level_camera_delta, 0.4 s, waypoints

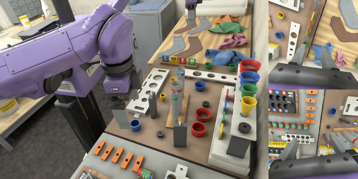R -66 325 324, 0 100 0, 20 0 98, 94. L 236 334 893, 5 100 -1, 33 0 94, 48. Base. Camera 583, -10 63 77, 99 16 0

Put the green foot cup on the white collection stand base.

R501501500500500500500 L616596421490510475500 B500500500
